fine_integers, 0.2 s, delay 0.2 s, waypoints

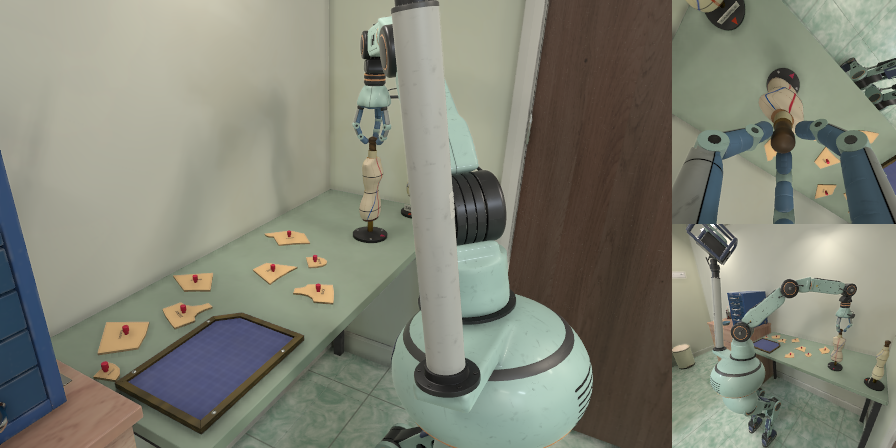R 398 -470 304, -1 0 -100, -25 97 0, 28, tips 0 -22 146, 19 11 146, -19 11 146. Base. Camera -294 755 631, 51 -77 -39, -83 -56 0
39828,-47016,30357,4032,-31104,-62,2787,0,-2179,14643,1914,1090,14633,-1904,1100,14637,0,0,0

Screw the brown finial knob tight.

39831,-47013,30327,-9164,-30023,-77,669,0,-1246,14402,971,566,14285,-970,531,14304,-6,43,0
